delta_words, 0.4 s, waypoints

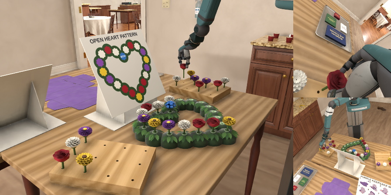R 206 362 1379, 0 100 1, -47 -1 88, 25, tips 15 18 124, 15 73 126, 7 44 69. Camera 506, 0 38 93, 100 1 0

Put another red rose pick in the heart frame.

R left 17 up 43 near 54 ccw 4 close 15t500507499i501493499m500500497
